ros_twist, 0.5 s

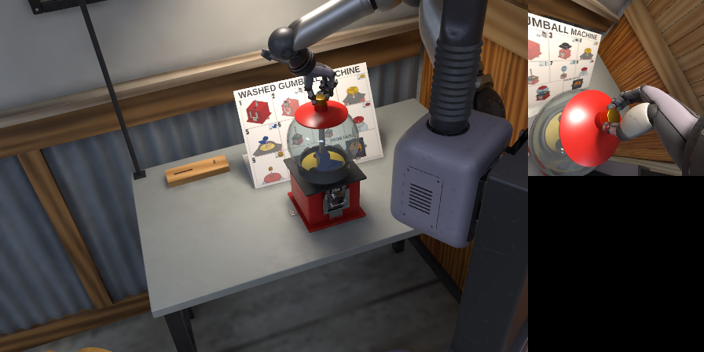R 438 -141 1107, 0 0 -100, -26 -97 0, 20, tips 10 22 104, 21 53 105, 7 57 105, -9 36 47. Base. Camera -234 697 1715, 58 -53 -61, -73 -67 -11

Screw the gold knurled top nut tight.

twist: {linear: {x: 0.000, y: -0.001, z: 0.001}, angular: {x: 0.00, y: 0.00, z: 0.00}}
gripper: {position: 0.006}
thumb: {thumb_x: -0.014, thumb_y: -0.044, thumb_z: 0.019}
index: {index_x: 0.005, index_y: 0.016, index_z: 0.005}
middle: {middle_x: 0.002, middle_y: 0.022, middle_z: 0.011}
ring: {ring_x: 0.000, ring_y: 0.000, ring_z: 0.000}
cmd_vel: {linear: {x: 0.000, y: 0.000}, angular: {z: 0.000}}
